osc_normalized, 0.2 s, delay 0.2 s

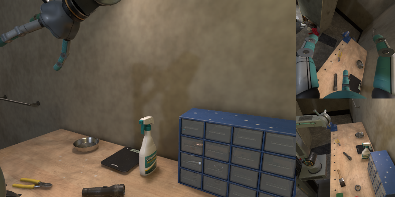R 264 190 1453, -17 88 -45, 98 21 2, 142, tips 0 -82 147, 71 41 147, -71 41 147. Camera -32 -344 1411, 83 52 -20, 53 -85 -1

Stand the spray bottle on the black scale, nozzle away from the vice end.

[0.165, -0.040, -0.074, -0.139, 0.015, -0.056, -0.75, 0.000, 0.069, 0.000, -0.056, -0.038, 0.000, 0.056, -0.037, 0.000]
